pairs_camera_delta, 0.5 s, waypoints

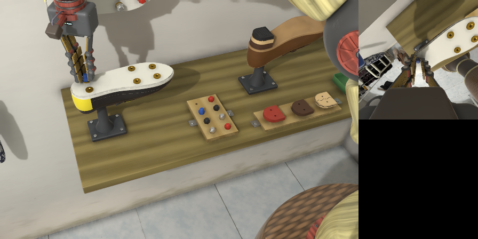R -227 -114 924, -1 69 72, 98 17 -14, 14. Camera 787, 1 -69 -72

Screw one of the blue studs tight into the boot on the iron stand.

position x=+0 y=+0 z=+1 rotation rx=-1.0 ry=+44.9 rz=+47.4 grip=-4
